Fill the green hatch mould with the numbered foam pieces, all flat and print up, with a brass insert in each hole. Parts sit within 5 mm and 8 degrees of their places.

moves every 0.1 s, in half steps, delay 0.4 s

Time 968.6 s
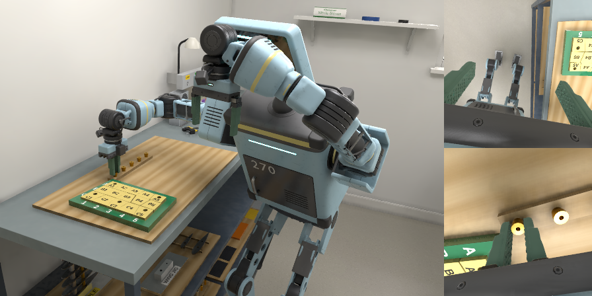C522 R405660568500600500543500590017e449607631 L499575469499600500420499560110e564556446

R519476427
R523496409
R525510407
R519516433
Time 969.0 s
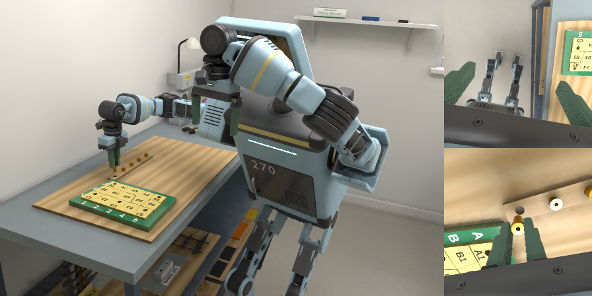C522 R406651566499600500543500590016e448607630 L499575469499600500420499560110e564556446

R511514462
R505508485
hold
hold
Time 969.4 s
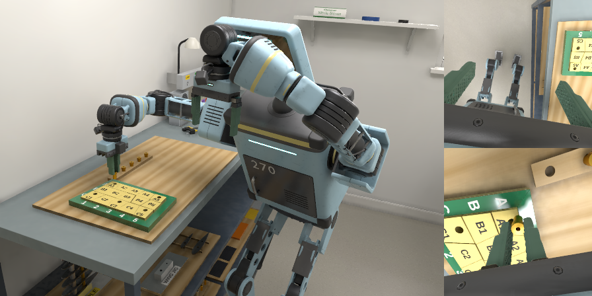C522 R411650547500600500543500590016e439601619 L499575469499600500420499560110e564556446

hold
R497502506
R494504508
R496504507
R499506501
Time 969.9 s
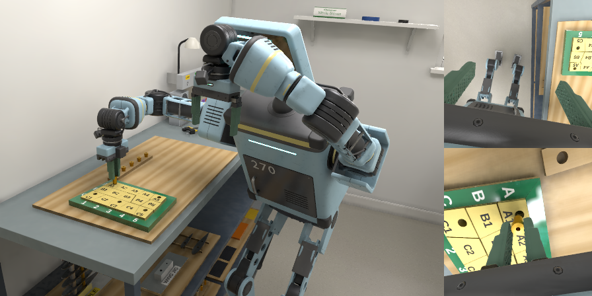C522 R412652544500600500543500590016e437600616 L499575469499600500420499560110e564556446

R500512500
R500516500
R500520503
R500520500
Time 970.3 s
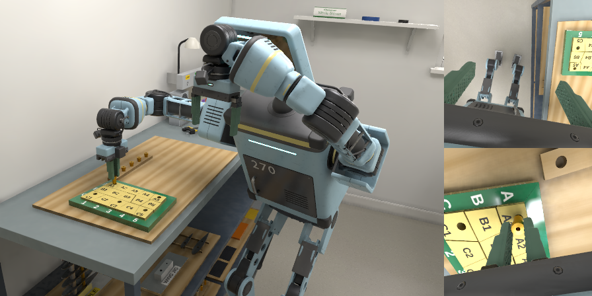C522 R411653545500600500543500590016e438600617 L499575469499600500420499560110e564556446

R500516500
R500512500
hold
hold
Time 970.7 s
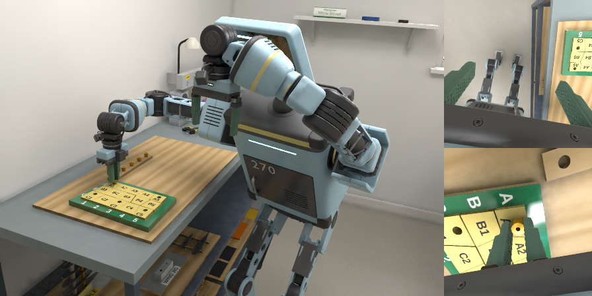C522 R411656545500600500543500590016e438601617 L499575469499600500420499560110e564556446

R500500500500500500510
hold
hold
hold
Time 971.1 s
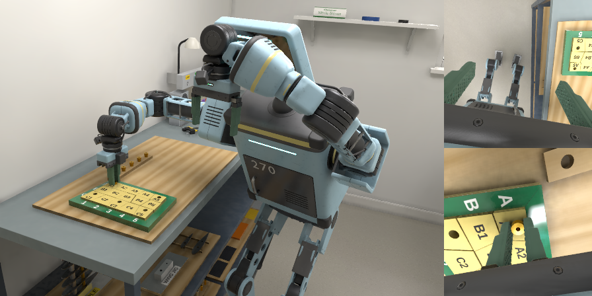C522 R411658545500600500543500590016e438601617 L499575469499600500420499560110e564556446

hold
R500492500
R499484501
R500478508
R500478520501500499504
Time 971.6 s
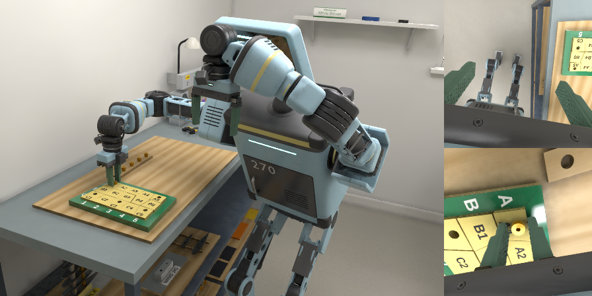C522 R411658545500600500543500590026e438601617 L499575469499600500420499560110e564556446

R499480545
R498482574500500500500
R498490602e555532569
R497500616500502500500e566530572
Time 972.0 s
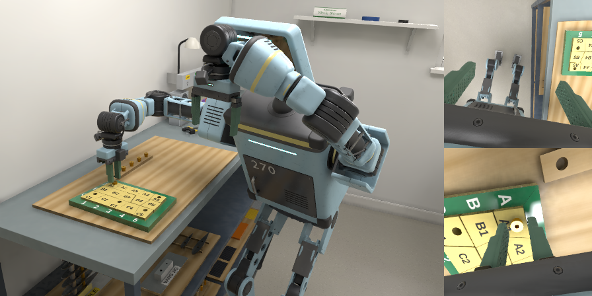C522 R411655546500600500543500590028e438601617 L499575469499600500420499560110e564556446

R497506607e562528560
R499508586e553524544
R497506555e532514525
R498506527e515502513
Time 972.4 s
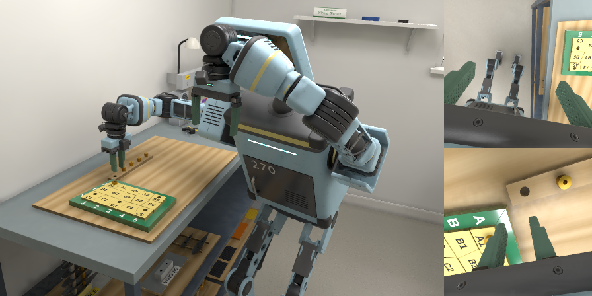C522 R410652564500600500543500590030e446606628 L499575469499600500420499560110e564556446

R500504511
hold
hold
hold
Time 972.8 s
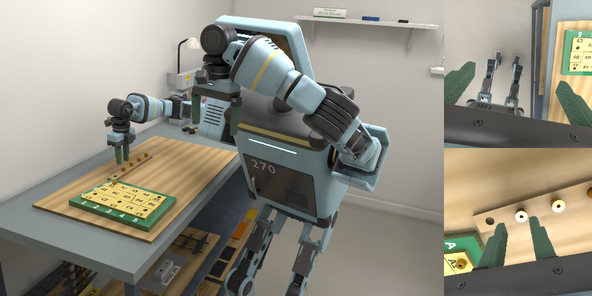C522 R410653580500600500544500590030e457611638 L499575469499600500420499560110e564555446

R500512497
R501522499500500500497
R500526500
R501526501500500500497
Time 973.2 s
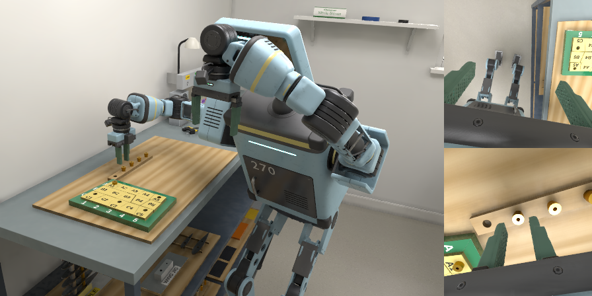C522 R410653581500600500544500590030e458611639 L499575469499600500420499560110e564556446

R500520500
R500512500500500500497
hold
R500502500500500500497
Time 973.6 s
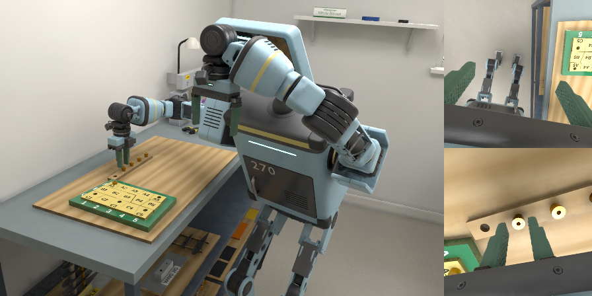C522 R410658581500600500544500590024e458611639 L499575469499600500420499560110e564556446

R500502500
R500502500500500500497
hold
R500500500500500500497
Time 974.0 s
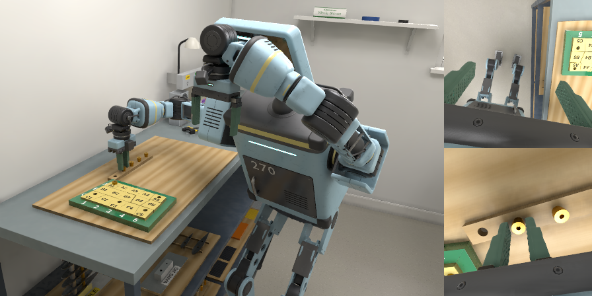C522 R410660581500600500544500590018e459611639 L499575469499600500420499560110e564556446

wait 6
R500486500500500500495
R500472500
R502460496
R506456492
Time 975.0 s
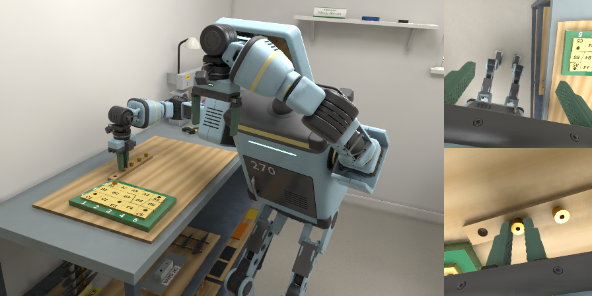C522 R410660581500600500544500590017e459611639 L499575469499600500420499560110e564556446

R519458476
R535464458
R553476433
R566490415
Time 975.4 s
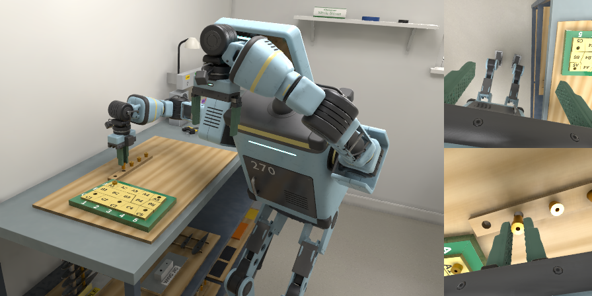C522 R411654580500600500544500590016e458611639 L499575469499600500420499560110e564556446

R576498406e457474461
R577500401e450468451
R580500399e444464438
R579500400499502499500
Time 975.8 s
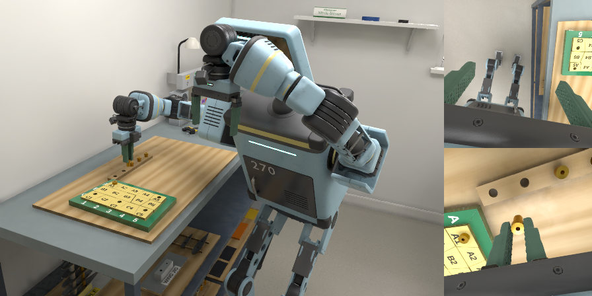C522 R419647569499600501544500590016e454610636 L499575469499600500420499560110e564556446

R579502400
R576506403
R566512418
R553516433500500500500e465478417
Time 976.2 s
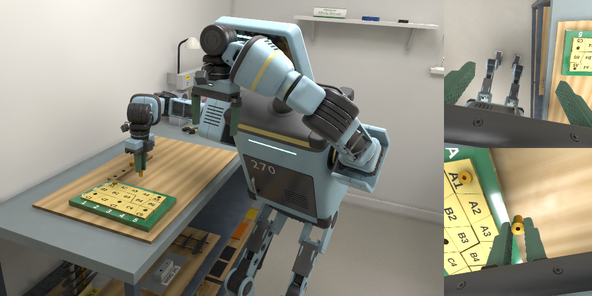C522 R434647551499600500544500590016e444604625 L499575469499600500420499560110e564556446

R532516458
R516514479
hold
R500502497
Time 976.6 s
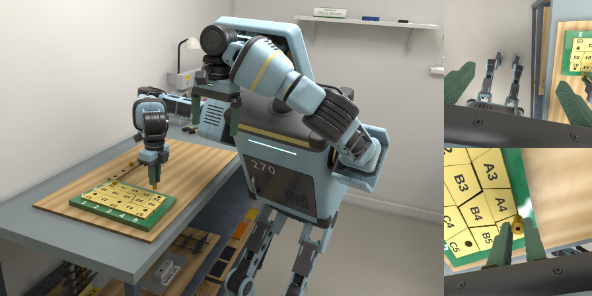C522 R452649529500600500544500590016e432595605 L499575469499600500420499560110e564556446

hold
hold
R499506501
R500514503
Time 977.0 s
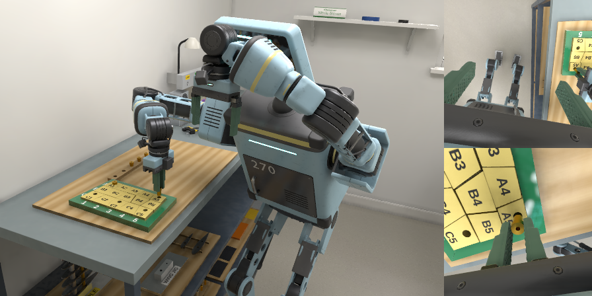C522 R455651525500600500544500590016e429593597 L499575469499600500420499560110e564556446

R501518501
R500518500
R500518500
R500518500
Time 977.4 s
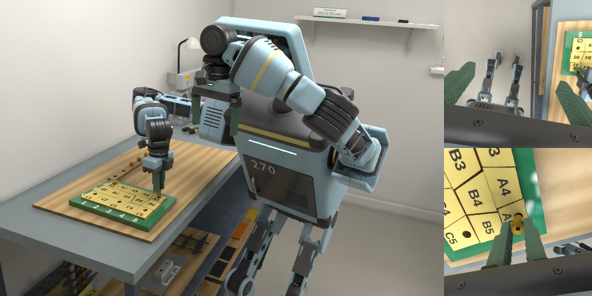C522 R455652525500600500544500590016e429594597 L499575469499600500420499560110e564556446

R500516500
R500512500
hold
hold
